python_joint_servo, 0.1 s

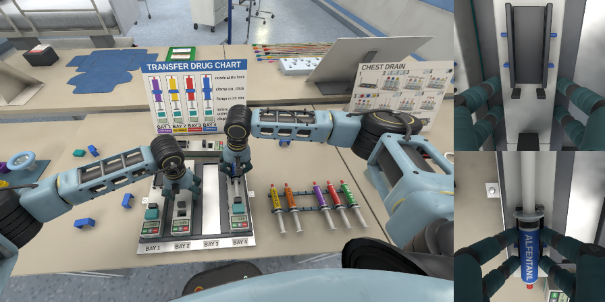R joints 73 40 -89 106 75 -84 -13, 438 -124 83, 1 0 -100, 18 98 0, 20, tips 19 -19 130, 19 18 130, -19 18 130, -19 -18 130. L joints 64 29 -85 104 -114 88 -26, 407 62 52, 0 1 -100, -18 -98 -1, 56, tips 19 36 131, 19 -37 131, -19 -37 131, -19 36 131. Torso joints 678. Base. Camera 126 -18 611, 59 -14 -79, -24 -97 0
right.servo_j([1.277, 0.694, -1.545, 1.847, 1.302, -1.472, -0.227])
right.gripper.move(0.020)
right.move_thumb(0.019, -0.019, 0.130)
right.move_index(0.019, 0.018, 0.130)
right.move_middle(-0.019, 0.018, 0.130)
right.move_ring(-0.019, -0.018, 0.130)
left.servo_j([1.117, 0.512, -1.488, 1.816, -1.990, 1.533, -0.453])
left.gripper.move(0.056)
left.move_thumb(0.019, 0.036, 0.131)
left.move_index(0.019, -0.037, 0.131)
left.move_middle(-0.019, -0.037, 0.131)
left.move_ring(-0.019, 0.036, 0.131)
torso.move(0.678)
base.move(0.000, 0.000, 0.000)

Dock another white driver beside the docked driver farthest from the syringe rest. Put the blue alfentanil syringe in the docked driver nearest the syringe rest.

right.servo_j([1.327, 0.720, -1.541, 1.892, 1.347, -1.503, -0.212])
right.gripper.move(0.033)
right.move_thumb(0.019, -0.023, 0.131)
right.move_index(0.019, 0.026, 0.131)
right.move_middle(-0.019, 0.025, 0.131)
right.move_ring(-0.019, -0.025, 0.130)
left.servo_j([1.152, 0.530, -1.457, 1.847, -1.942, 1.577, -0.465])
left.gripper.move(0.066)
left.move_thumb(0.019, 0.041, 0.131)
left.move_index(0.019, -0.041, 0.131)
left.move_middle(-0.019, -0.041, 0.131)
left.move_ring(-0.019, 0.041, 0.131)
